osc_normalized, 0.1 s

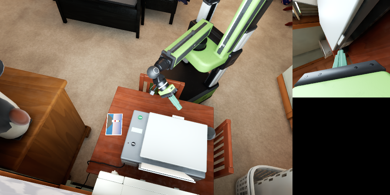R 498 361 181, -22 84 -50, 13 -48 -87, 0. Camera 983 625 1053, -34 -41 -85, -84 54 8

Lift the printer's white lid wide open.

[0.001, 0.001, -0.061, 0.000, 0.000, 0.000, 1.00]
